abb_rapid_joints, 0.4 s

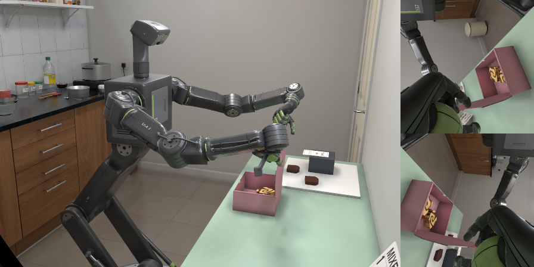R joints 72 31 -41 48 114 -105 -145, 582 -189 234, 40 68 -62, -86 51 1, 15, tips 15 26 124, 15 67 125, 6 44 74, -10 40 66, -21 39 60. L joints 70 28 -33 48 103 -108 -145, 590 189 235, 43 -64 -63, 86 52 5, 15, tips 15 -26 125, 15 -68 126, 6 -44 74, -10 -40 66, -22 -40 60. Torso joints 417. Base. Camera 703 -1412 662, -28 92 -27, 95 30 2
T_ROB_R: MoveAbsJ [71.6,31.1,-41.1,47.9,114.0,-105.3,-144.9], vmax, fine, tool0;
T_ROB_R: g_MoveTo 14.6;
T_ROB_R: Set_thumb [15.2,25.9,124.3];
T_ROB_R: Set_index [15.2,67.3,125.0];
T_ROB_R: Set_middle [6.3,43.7,74.3];
T_ROB_R: Set_ring [-9.8,40.3,66.2];
T_ROB_R: Set_little [-21.4,39.4,60.0];
T_ROB_L: MoveAbsJ [70.4,28.0,-32.5,48.1,103.4,-107.8,-144.6], vmax, fine, tool0;
T_ROB_L: g_MoveTo 14.6;
T_ROB_L: Set_thumb [14.9,-26.0,124.8];
T_ROB_L: Set_index [15.3,-67.6,125.7];
T_ROB_L: Set_middle [6.3,-43.5,74.0];
T_ROB_L: Set_ring [-9.8,-39.9,66.2];
T_ROB_L: Set_little [-21.5,-39.5,59.7];
Set_torso [417.2];
Set_base [0.0,0.0,0.0];

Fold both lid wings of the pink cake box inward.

T_ROB_R: MoveAbsJ [73.2,29.9,-42.5,44.0,110.9,-106.8,-152.0], vmax, fine, tool0;
T_ROB_R: g_MoveTo 14.8;
T_ROB_R: Set_thumb [15.2,25.7,124.3];
T_ROB_R: Set_index [15.3,67.2,125.1];
T_ROB_R: Set_middle [6.2,43.9,74.5];
T_ROB_R: Set_ring [-10.5,39.9,66.2];
T_ROB_R: Set_little [-21.1,39.4,60.2];
T_ROB_L: MoveAbsJ [72.0,26.0,-33.9,43.9,102.3,-110.1,-149.5], vmax, fine, tool0;
T_ROB_L: g_MoveTo 14.5;
T_ROB_L: Set_thumb [14.7,-26.0,124.3];
T_ROB_L: Set_index [15.2,-67.7,125.7];
T_ROB_L: Set_middle [6.2,-43.5,74.1];
T_ROB_L: Set_ring [-9.9,-39.9,65.8];
T_ROB_L: Set_little [-21.3,-39.5,59.8];
Set_base [0.0,-0.1,0.0];
